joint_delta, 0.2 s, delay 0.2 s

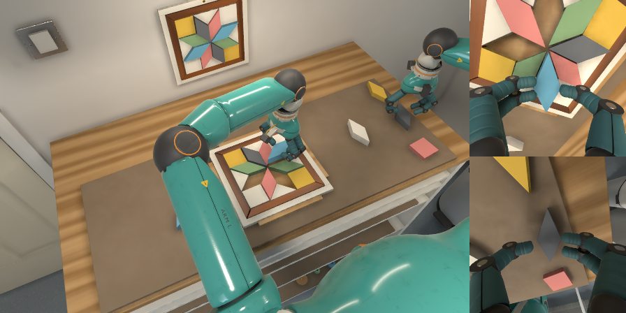R joints 87 95 -56 99 -80 91 -43, 487 -422 44, 0 0 -100, -34 -94 0, 40, tips 0 -29 130, 12 28 131, -12 28 131. L joints 135 38 -96 86 -68 79 94, 509 -15 61, 3 3 -100, 93 37 4, 32, tips 0 25 130, 12 -23 131, -12 -23 131. Torso joints 391. Base. Camera 42 270 778, 56 -18 -81, -39 -92 -6

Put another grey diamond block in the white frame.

R488499497503495485501501t500500500i500500500m500499500 L490495492505487488509485t500492496i500508497m500508497 B500500500
